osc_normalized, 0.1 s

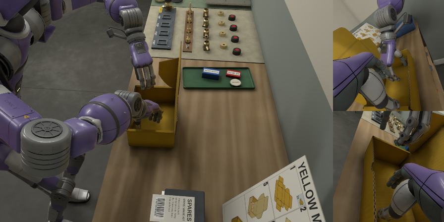R 476 -31 34, -1 -1 -100, 45 89 -1, 60, tips 15 12 125, 21 85 126, 5 89 126, -12 86 121. L 448 90 128, 8 -16 -98, -43 89 -17, 62, tips 14 -9 125, 21 -85 125, 4 -85 125, -13 -86 122. Base. Camera 603 -723 813, -5 70 -71, 100 9 1

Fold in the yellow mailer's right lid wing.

[0.005, -0.010, 0.121, 0.003, -0.001, 0.011, -0.31, 0.000, 0.000, 0.000, 0.000, 0.000, 0.000, -0.001, -0.018, 0.000, 0.000, 0.000, 0.000, 0.000, 0.000, 0.000, 0.000, 0.000, 0.000, -0.29, 0.000, 0.000, 0.000, 0.000, 0.000, 0.000, 0.000, 0.000, 0.000, 0.000, 0.000, 0.000, 0.000, 0.000, 0.000]
